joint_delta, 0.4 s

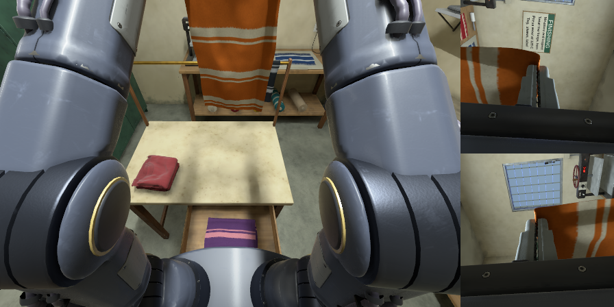R joints -79 33 -86 53 18 31 -92, 588 -100 1630, 100 7 0, 0 0 -100, 2. L joints -77 31 -80 52 9 31 -87, 590 97 1630, 100 -7 0, 0 0 100, 2. Torso joints 590. Base. Head 0 50. Camera 49 0 1599, 64 0 -77, 0 -100 0

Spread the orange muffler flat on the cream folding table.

R500500500500500501500498 L499500500499500501500499 E500500
